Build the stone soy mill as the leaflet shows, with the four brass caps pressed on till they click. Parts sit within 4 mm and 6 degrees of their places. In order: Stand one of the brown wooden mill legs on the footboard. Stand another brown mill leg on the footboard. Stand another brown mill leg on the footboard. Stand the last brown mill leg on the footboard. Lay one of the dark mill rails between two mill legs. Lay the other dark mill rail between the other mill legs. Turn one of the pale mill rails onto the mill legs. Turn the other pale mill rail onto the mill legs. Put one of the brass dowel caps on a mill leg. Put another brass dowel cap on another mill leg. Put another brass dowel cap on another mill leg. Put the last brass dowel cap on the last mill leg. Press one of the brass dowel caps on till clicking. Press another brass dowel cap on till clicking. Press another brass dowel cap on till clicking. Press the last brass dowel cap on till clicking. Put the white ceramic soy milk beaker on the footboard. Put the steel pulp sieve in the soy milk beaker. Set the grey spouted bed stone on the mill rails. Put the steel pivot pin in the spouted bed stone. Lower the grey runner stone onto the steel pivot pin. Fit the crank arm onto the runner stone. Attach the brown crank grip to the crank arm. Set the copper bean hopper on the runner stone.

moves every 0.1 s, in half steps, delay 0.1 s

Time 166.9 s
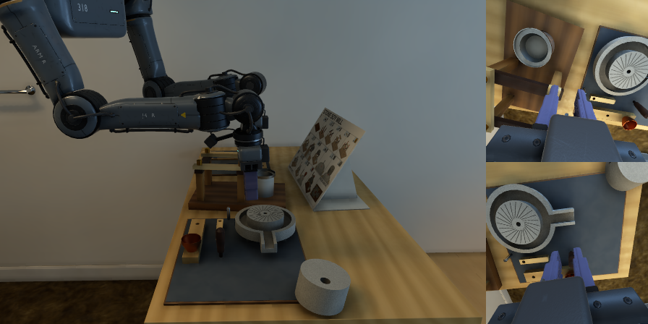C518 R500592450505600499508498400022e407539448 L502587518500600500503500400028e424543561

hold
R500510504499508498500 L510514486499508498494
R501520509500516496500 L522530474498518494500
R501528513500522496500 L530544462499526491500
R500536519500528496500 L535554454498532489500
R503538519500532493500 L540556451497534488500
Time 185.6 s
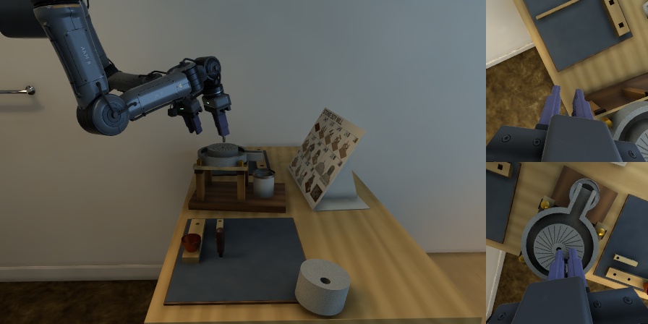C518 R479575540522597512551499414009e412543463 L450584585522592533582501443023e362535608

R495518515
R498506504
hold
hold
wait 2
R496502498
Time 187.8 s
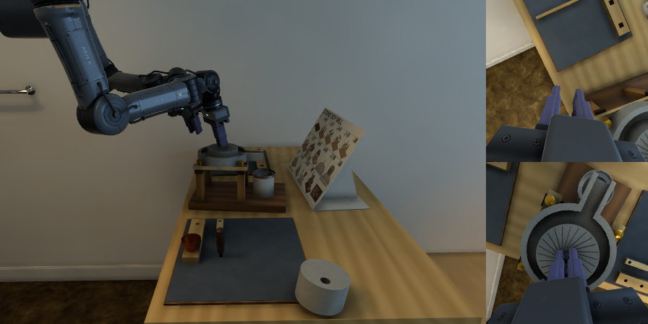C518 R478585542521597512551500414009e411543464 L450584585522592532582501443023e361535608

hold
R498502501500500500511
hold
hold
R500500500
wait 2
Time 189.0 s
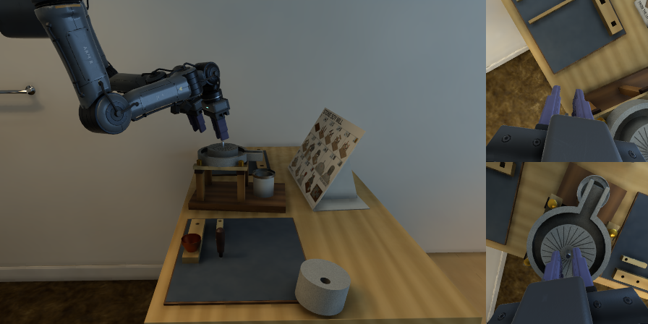C518 R480575543521597510547499412020e417541468 L457581586523593528575501433023e363539599

R559446522493536504500 L570470513493534504500
R557454523492538505500 L567470512493534504500
R559458522490538504500 L567470512494534506500
R560456524492536503500 L570470513494534506500
R559456522493536504500 L569470511494534506500
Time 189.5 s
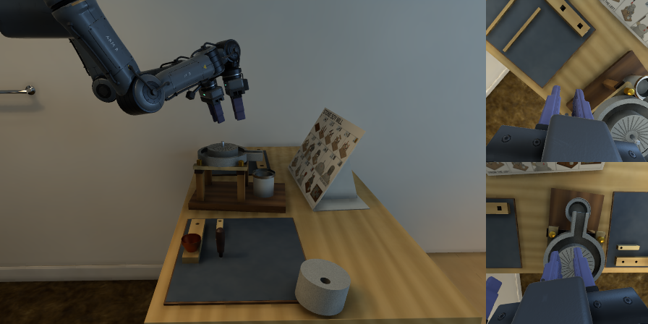C518 R494563549519598497517494402023e433532480 L474574590524596515552500415023e374541585

R549462518495532503500 L566470510494534506500
R540470515495524503500 L567470512493534504500
R524482508497516502500 L565470513492534505500
R510492505 L565470513493534507500
L566470510494534506500
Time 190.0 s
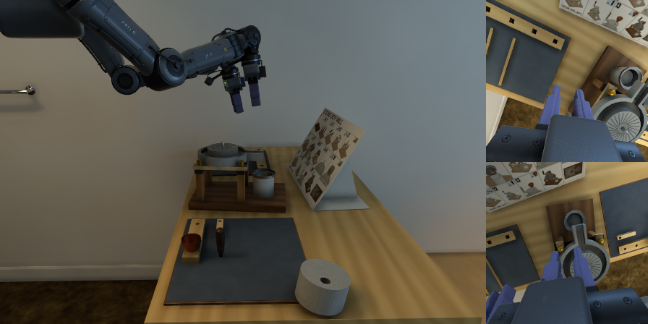C518 R507554554513598488491489401023e444519492 L493566593521598500521496402023e395532576

R500500500 L566470510493534504500
L557472511495530503500
L543478508497522502500
L527488505497514502500
hold
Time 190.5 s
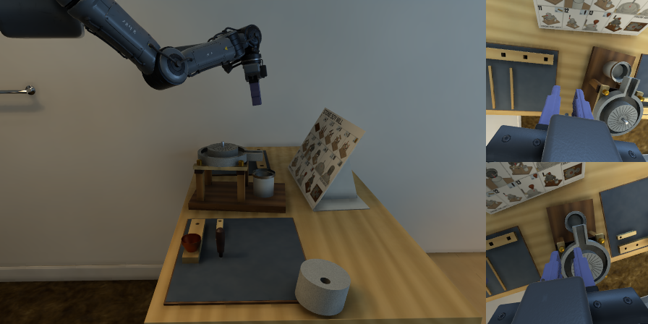C518 R507553554514598488491489401023e444519492 L509558596515598489493490401023e414516578

hold
hold
hold
hold
B501495494
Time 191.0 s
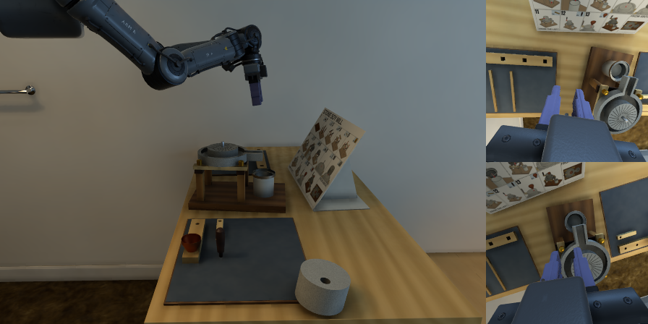C518 R507553554514598488491489401023e444519492 L510558596515598488490490401023e416514579

B503488482
L504500495500500500500 B505479469
B507470457
B508463448
B509457440
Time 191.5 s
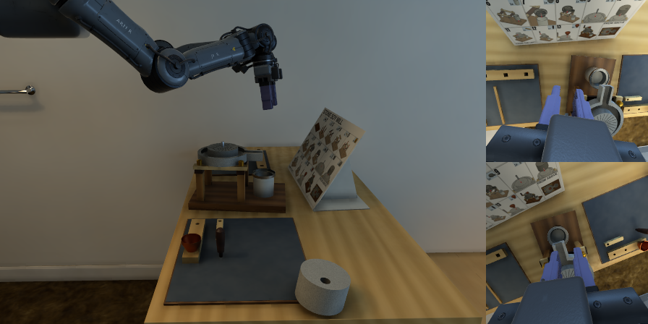C518 R517553529512598486480489403023e447519477 L525558571513598487480490403023e426514567

B510452433
B510449428
B510448425
L497500499 B510448425
B510449428
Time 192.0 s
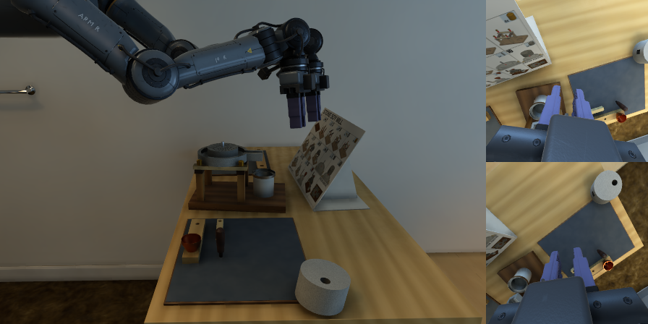C518 R530553462508598484455489412023e449519433 L549558500509598484454490412023e452514524

B510452432
B509457439
B508463447
B506470456
B505478467
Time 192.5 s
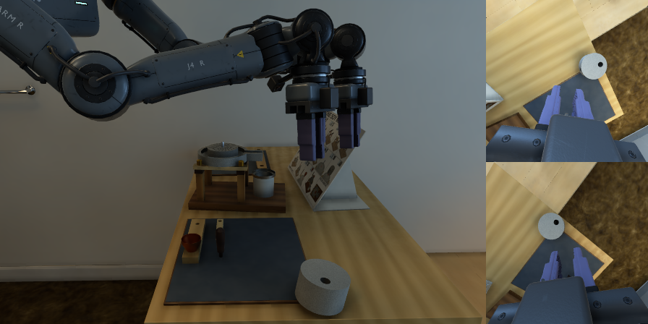C518 R526553403504598482435489425023e440519391 L553558435505598482435490425023e466514479

B503486480
hold
hold
hold
hold
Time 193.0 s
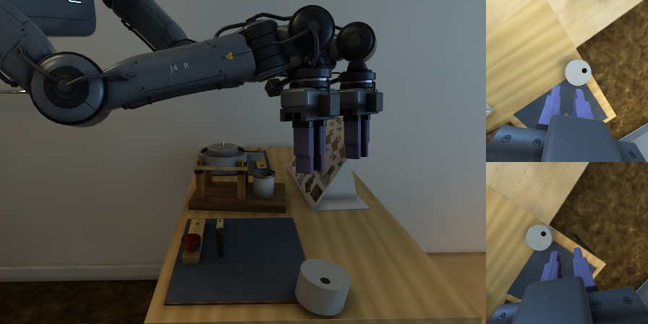C518 R523554391503598482431489428023e435519381 L552558422504598482431490428023e467514467

hold
hold
hold
R500502500 L500502500
R500508500e500510500 L500508500e500510500
R500520500e500520500 L500520500e500520500
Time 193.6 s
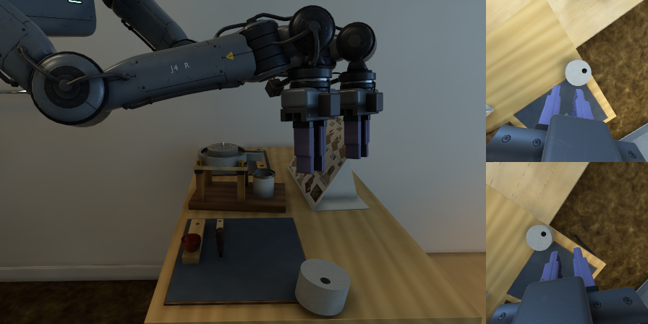C518 R523554391503598482431489428023e435520381 L552559422504598482431490428023e467515467

R498530501e500530500 L500528500e500530500
R500536500e500536500 L500536500e500536500
R500544500e500540500 L500544500e500542500
R500552500e498544501 L500552500e498544501
R500550500e498544501 L500550500e498544501
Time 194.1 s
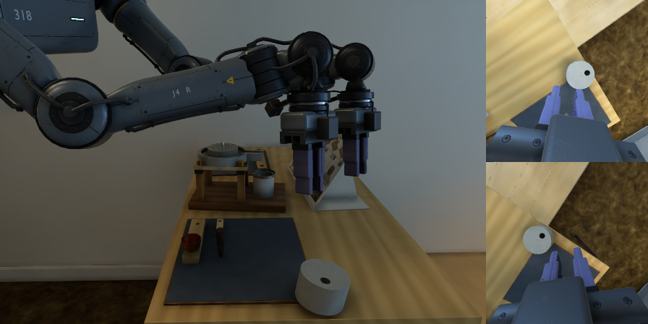C518 R523564391503598482431489428023e435527381 L552568422504598482431490428023e467522467

R500542500e500542500 L500542500e500542500
R500542500e500542500 L500542500e500542500
R500542500e498542501 L500542500e500542500
R500540500e500540500 L498540501e500540500
R500536500e500538500 L500536500e500540500
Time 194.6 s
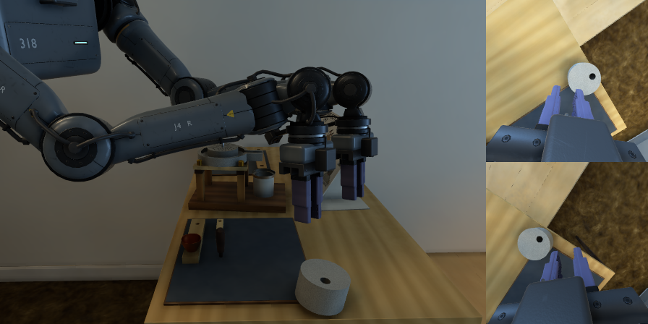C518 R523577391503598482431489428023e435540381 L552581422504598482431490428023e467534467

R500538500e500540500 L502538499e500540500
R500542500e500542500 L500542500e500540500
R500540500e500540500 L500540500e500540500
R500540500e500540500 L500540500e500540500
R500538500e500540500 L500538500e500540500
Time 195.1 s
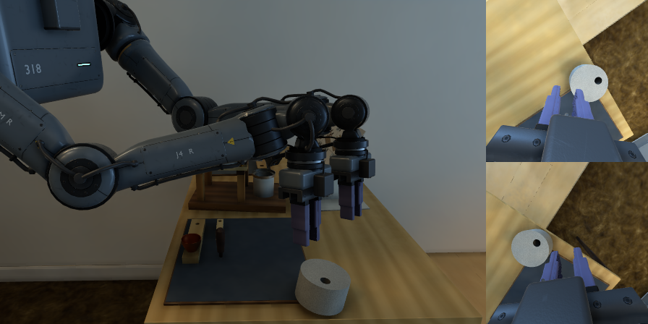C518 R523588391503598482431489428023e435551381 L552592422504598482431490428023e467546467

R500538500e500540500 L500540500e500540500
R500540500e500540500 L500540500e500540500
R500542500e500540500 L500540500e500540500
R500540500e500540500 L500538500e500540500
R500538500e500540500 L500538500e500540500
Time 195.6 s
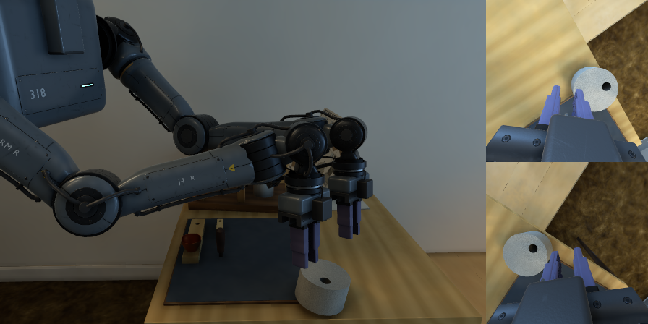C518 R523600391503598482431489428023e435564381 L552604422504598482431490428023e467559467

R500538500e500540500 L500540500e500540500
R500540500e500540500 L500540500e500540500
R500538500e502540499 L500538500e500540500
R500532500e502540499 L500532500e500540500
R500522500e502532499 L500522500e500534500
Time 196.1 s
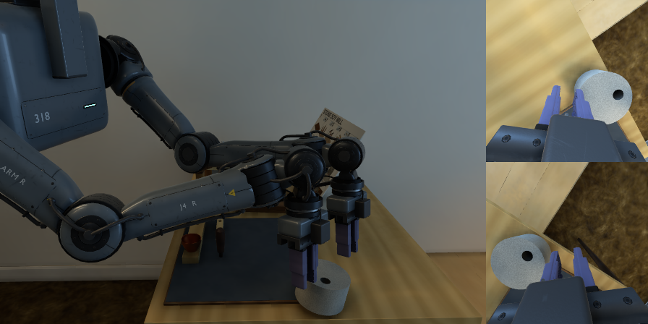C518 R523610391503598482431489428023e435573381 L552614422504598482431490428023e467568467

R500512500e502518499 L500512500e500518500
hold
hold
hold
hold
R503524508500498500500 L502522511500498500500
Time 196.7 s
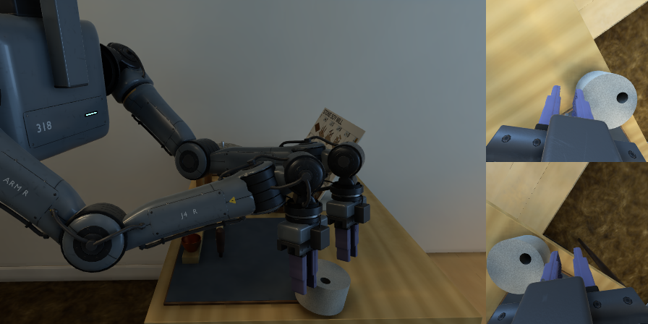C518 R523612391503598482431489428023e436577381 L552616422504598482431490428023e467572467

R504546514501494502500 L502544518500496500500
R498558511 L497558514
R494558502 L497562502
R495550496 L498552497
R501534497 L497534495
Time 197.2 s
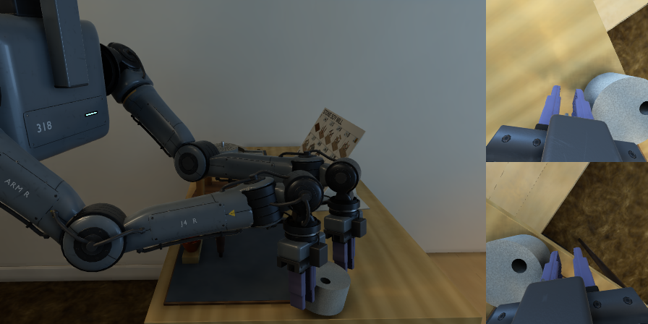C518 R523623393502598483433489426023e434579383 L552628424504598482433490427023e466575469

R506518506 L495516492
R510506512 L490504488
R513502513 L487498487
R512502511 L487498487
R512502516 L489498486
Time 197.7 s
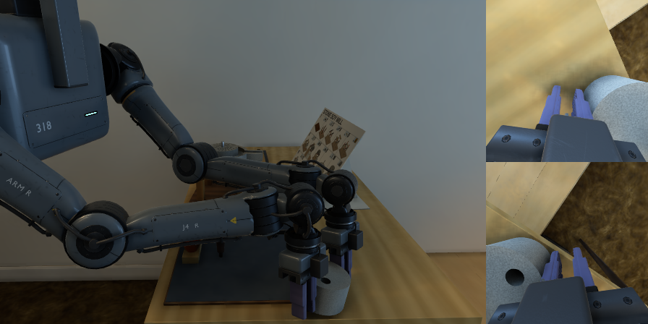C518 R524628394503598483433489426021e435578385 L550632422505598482433490427021e465576468

R513502518 L488498481
L488498481
R509500518
hold
hold
R509498518 L488496481
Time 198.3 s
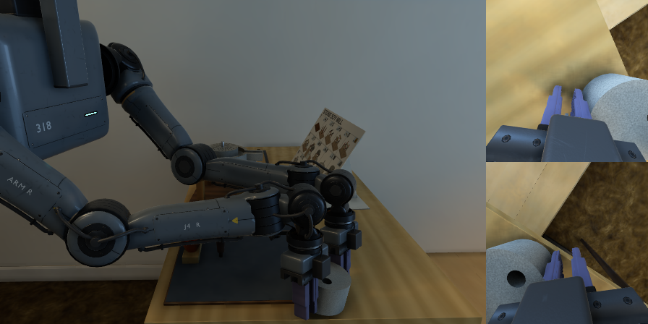C518 R525628394503599483432490427018e435578386 L550632422505598482433490427019e464576469

R509492518e509482511 L488490481e496490490
R507482519e509472511 L488480481e496480490
R510470520e509464511 L492468479e496472490
R512458519e509456511 L494456480e496464490
R512448516e509448511 L495446477e496456490
R511442517e510446508 L493440478e497454492
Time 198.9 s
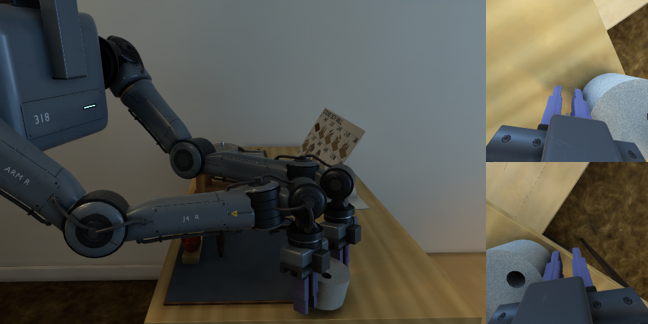C518 R525624394502599483432489427019e435573386 L549628423504598482433490426019e464571468

R511438517e510448508 L493436478e497456492
R512440519e510448508 L492438479e496458490
R512446519e511448510 L493444478e496456490
R511450517e509448511 L493448478e496456490
R511450517e509448511 L493448478e497456492
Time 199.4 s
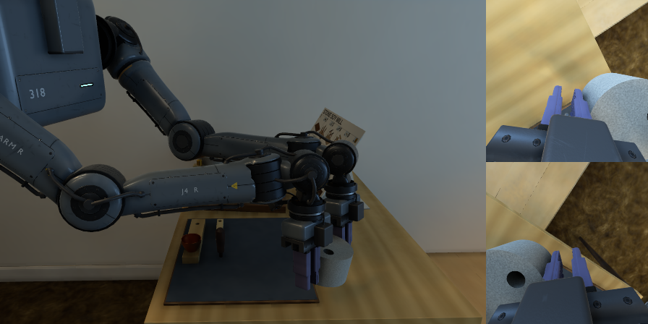C518 R525611394502599483432489427019e435560385 L549614423504598482433490426019e464559468

R511448517e509448511 L493446478e497456492
R512448519e508448509 L494446480e496456490
R512450519e508450509 L493448478e496456490
R511450517e508450509 L493448478e497458492
R509450518e509450511 L492448479e497458492
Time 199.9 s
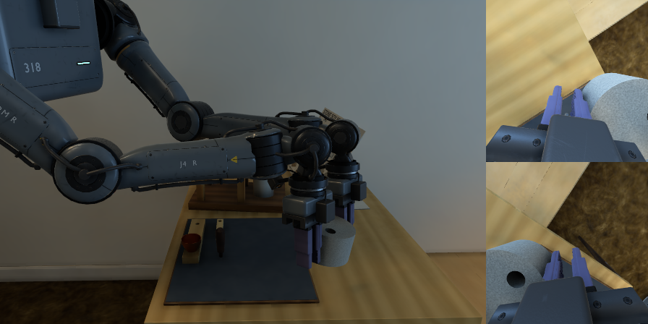C518 R525599394502599483432489427019e435549385 L549603423504598482433490426018e464547468

R510448520e509448511 L492446479e497456492
R512448519e509448511 L493446478e497454492
R511450517e509448511 L493448478e498456489
R511450517e509450511 L493448478e496456490
R511448517e508450509 L492446479e497456492
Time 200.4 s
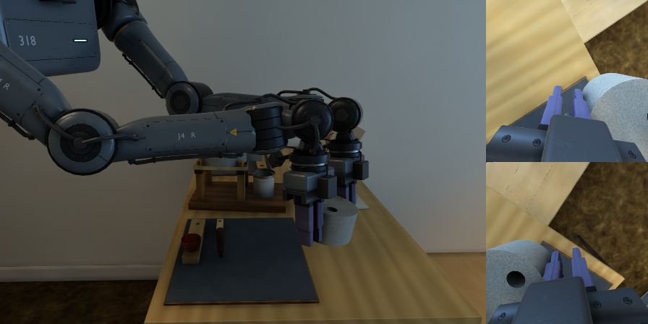C518 R525586394502599483432489427019e435535385 L549590423504598482433490427019e464533468

R512448519e508448509 L493446478e497456492
R512446519e509448511 L493444478e497456492
R510448520e509448511 L493446478e496456490
R510448520e509448511 L493446478e496456490
R511450517e509448511 L493448478e496456490
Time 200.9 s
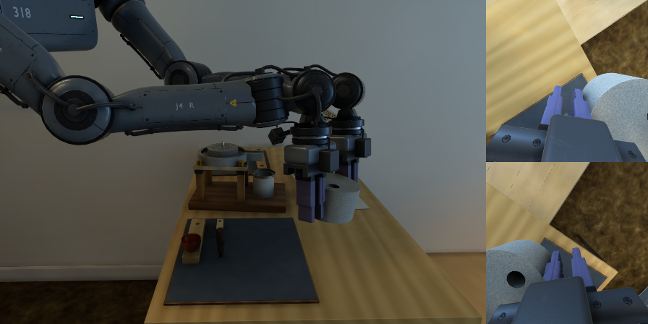C518 R525576394502599483432489427019e435525385 L549579423504598482433490426019e464524468

R511448517e509448511 L493446478e497458492
R511448517e508450509 L492446479e497458492
R512450519e508450509 L493448481e496456490
R511454517e509448511 L493452478e496456490
R511462517e507452512 L493460478e497458492
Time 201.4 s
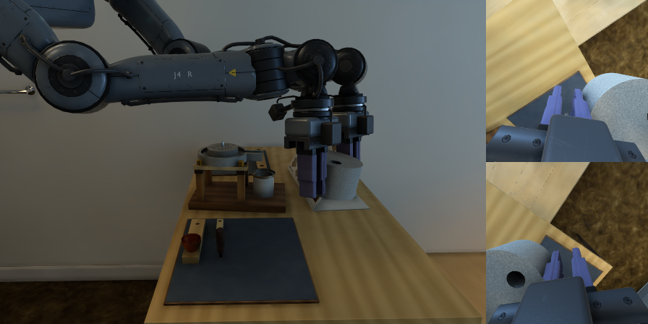C518 R525564394502599483432489427019e435514385 L549568423504598482433490426019e464512468

R510470520e507464512 L493468481e497470492
R510480520e509478511 L492478479e497486492
Re508488509
hold
R511488517
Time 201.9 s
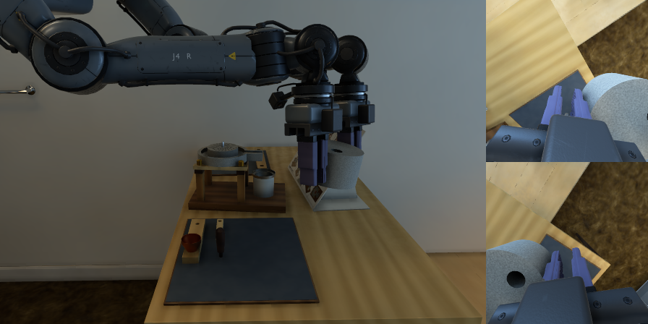C518 R525560394502599483432489427019e435508386 L549563423504598482433490426018e464506468

hold
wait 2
B500502502
B500503505
B500504508
B500505510
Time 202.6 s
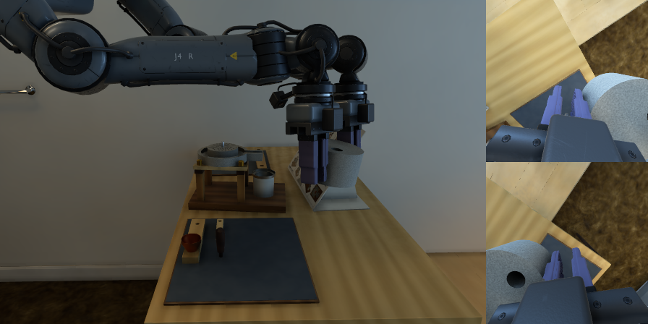C518 R526560396503599483433489427019e436508387 L550563425505598482434490426019e464506470

B500507512
B500507514
B499508515
B498508516
B497508516
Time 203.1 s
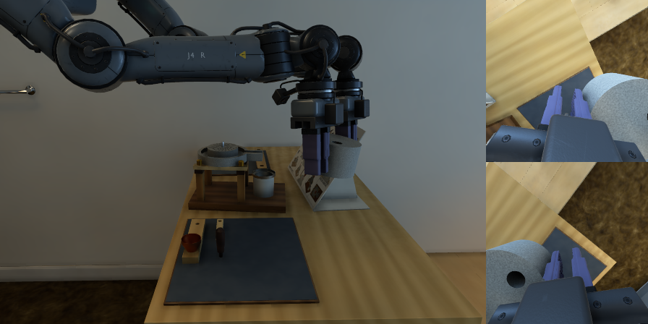C518 R529560407503599484437489423019e439508393 L551563437506598482438490422019e463506477

B497508516
B498508516
B499507515
B499507513
B499506511
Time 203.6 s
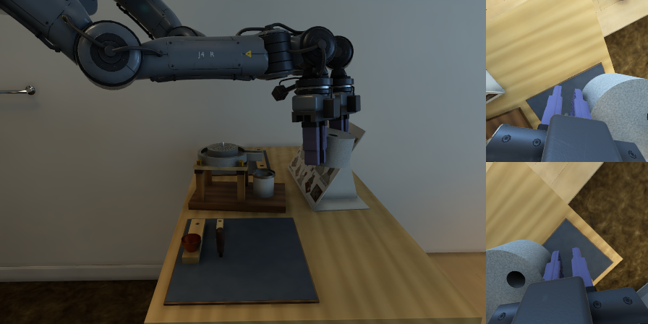C518 R531560420504599484441489420019e443508401 L551563452507598483442490419019e461506486

B499505509
B499503507
B499502504
hold
B500501501
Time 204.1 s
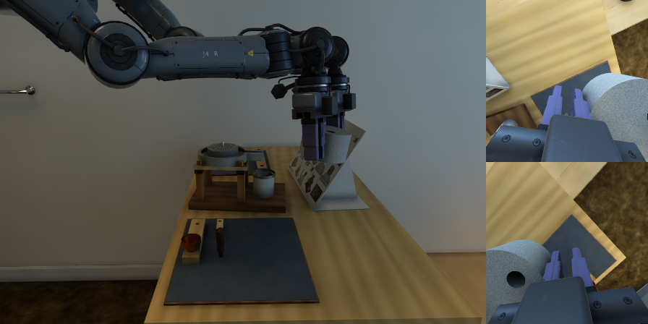C518 R532560427505599484444489418019e444508405 L551563459507598483445490417019e460506491

B500502504
B500503507
B499505510
B499506512
B499507513
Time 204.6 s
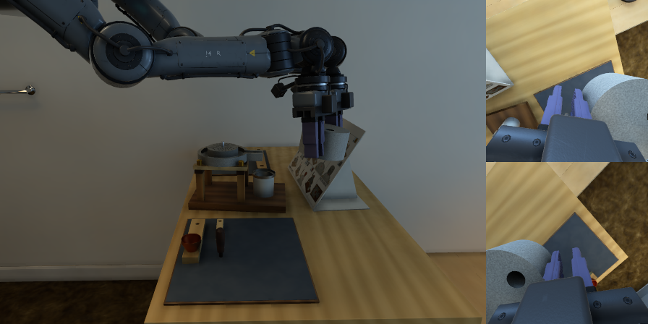C518 R532560432505599484446489417019e445508408 L551563464507598483447490416019e459506494

B499508514
B499508515
B499508516
B499509517
B499509516
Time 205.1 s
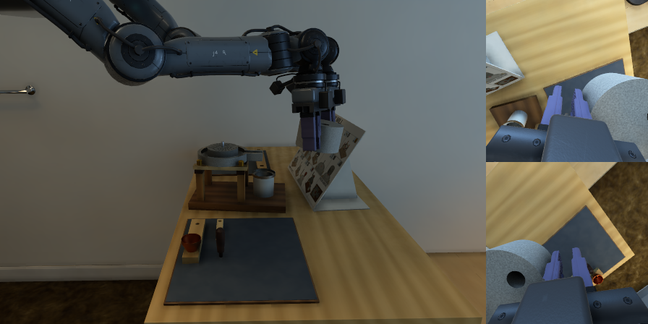C518 R534560445506599484451489414019e448508416 L550563479508598484452490413019e457506503

B499508515
B500507513
B500506512
B500505510
B500504507
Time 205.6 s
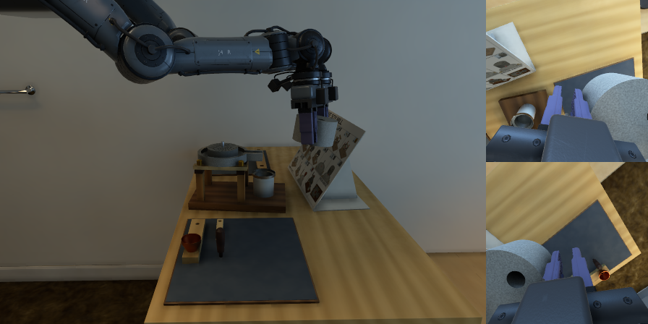C518 R534560458507599485456489411019e450508425 L549563493509598484457490410019e454506512

B500503505
hold
B500501501
B500501503
B500503506
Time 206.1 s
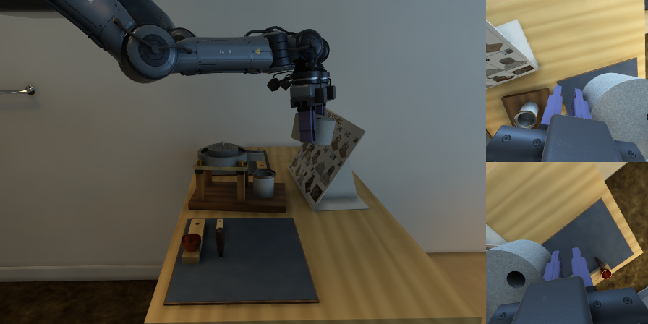C518 R534560460507599485456489411019e451508426 L549563495509598484458490410019e454506514

B500505509
B500506511
B500507513
B500508514
B500508515
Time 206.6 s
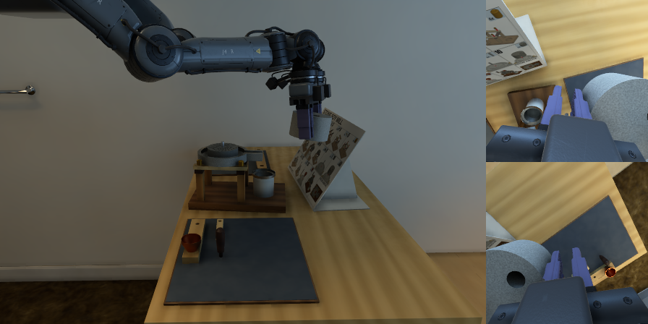C518 R535560469508599485460489409019e452508431 L548563505510598485461490408019e452506519

B500509516
B500509517
B500509516
B500508515
B500507514
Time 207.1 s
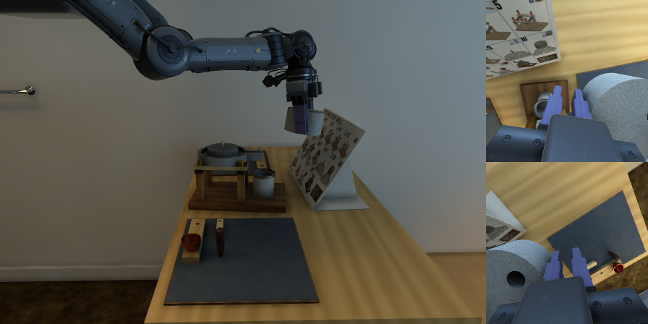C518 R534560485509599486466489406019e455508442 L545563521511598485468490406019e448506529

B500506512
B500505510
B500504508
B500503506
hold
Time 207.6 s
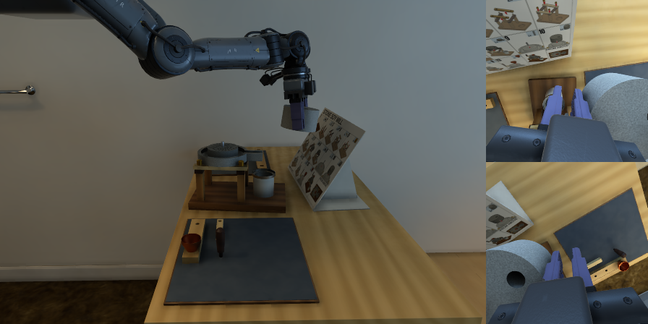C518 R533560493509599486470489405019e455508447 L543563529512598486471490405019e446506534

B500501501
B501501502
B501503505
R502488522499496498500 B500504507
B500505509
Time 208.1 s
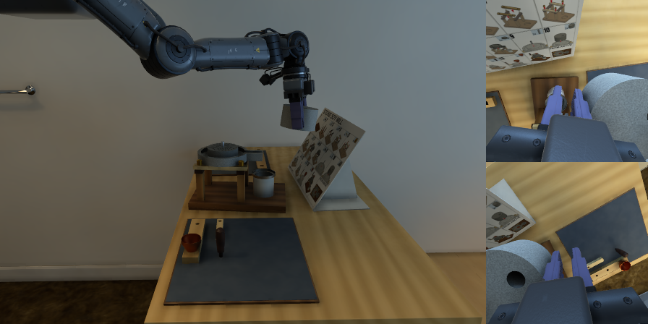C518 R533560496510599486471490405019e456508449 L542563533512598486472490404019e445506537

B500506510
B500507512
B500507514
B500508515
R501490521 B500508516
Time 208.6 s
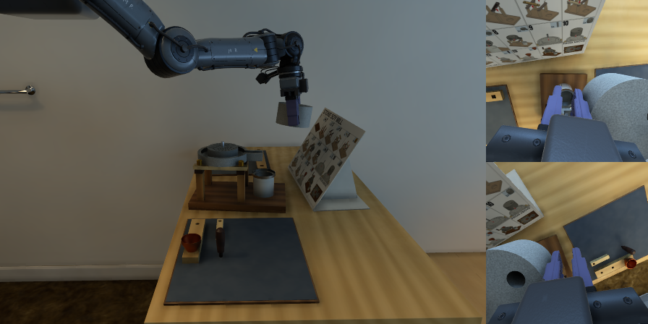C518 R532560506510599487475490404019e457508455 L539563543513598486476490403019e443506542

B500509516
B500509516
B500509517
B501508517
B501508516
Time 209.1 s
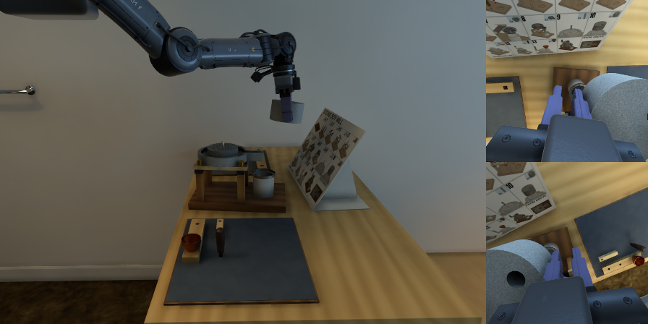C518 R529560520511599487481490402019e457508465 L534563558513598487483490402019e438506550

B500508514
B500508513
B500507512
B500505511
B500504509
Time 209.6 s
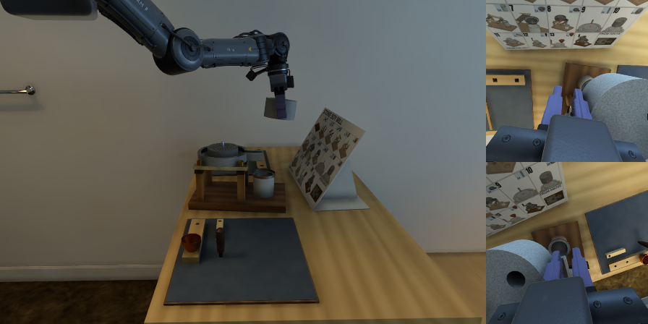C518 R526560532512599488487490401019e457508473 L529563570514598488488490401019e433507557

B500504507
B500503504
hold
B500502504
B500506512
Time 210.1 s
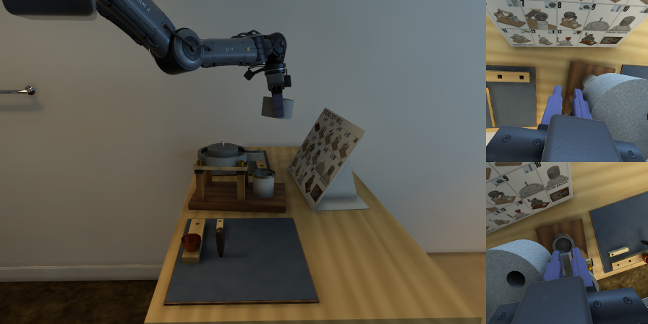C518 R525560536512599488488490401019e457508476 L527563574514598488490490401019e431506560

B500509517
B500507512
hold
hold
hold
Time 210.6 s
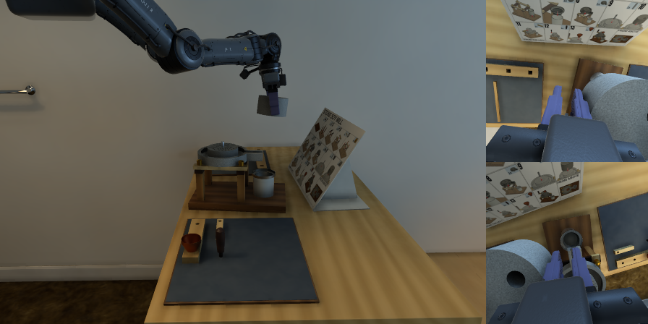C518 R522560544512599489492490401019e457508482 L523563582515598489493490401019e428507565

hold
hold
hold
R490492514501488497500 L488490474502492499500
R480496510501478497500 L471492469503482501500
